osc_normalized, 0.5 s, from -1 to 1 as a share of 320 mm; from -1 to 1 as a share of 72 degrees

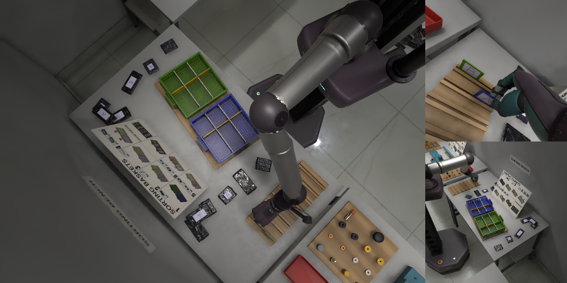R 474 402 820, 0 0 -100, 95 31 0, 0, tips 15 40 124, 23 53 125, 7 52 125, -10 40 61, -21 39 55. Base. Camera 607 217 1972, -7 -15 -99, -89 45 0

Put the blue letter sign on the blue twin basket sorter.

[-0.001, -0.008, 0.141, 0.000, 0.000, 0.000, 1.00, 0.000, 0.000, 0.000, 0.000, 0.000, 0.000, 0.000, 0.000, 0.000, 0.000, 0.002, -0.006, -0.001, 0.003, -0.007, 0.000, 0.000, 0.000]
